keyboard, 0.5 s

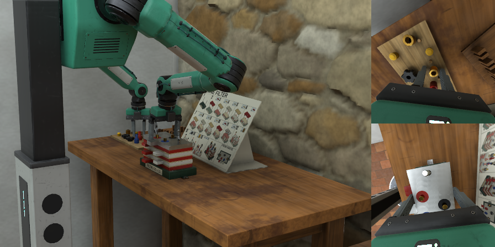R -83 511 2107, -10 98 14, 85 1 53, 100. L -216 610 2565, 0 100 0, 100 0 -6, 35. Base. Camera 1457, 0 21 98, 100 0 0

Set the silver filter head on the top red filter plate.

R> f3 z10 L> x32
